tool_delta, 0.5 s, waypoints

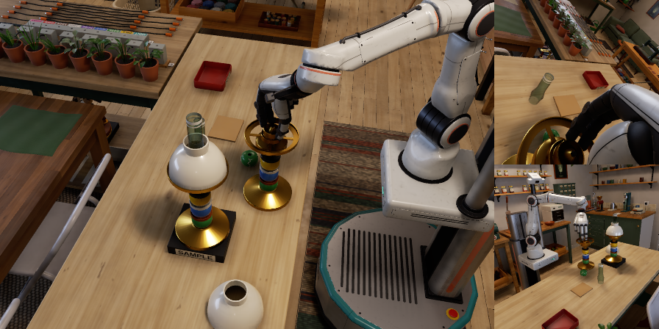R 87 786 926, 0 100 -1, -45 1 89, 41, tips 21 35 177, 34 98 178, 9 96 178, -14 60 79, -31 59 72. Base. Camera 1052, 1 71 71, 100 -2 0

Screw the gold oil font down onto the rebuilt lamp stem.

R502499500499499550502t500498500i500502500m500502500r500499500l501500500 B500500500
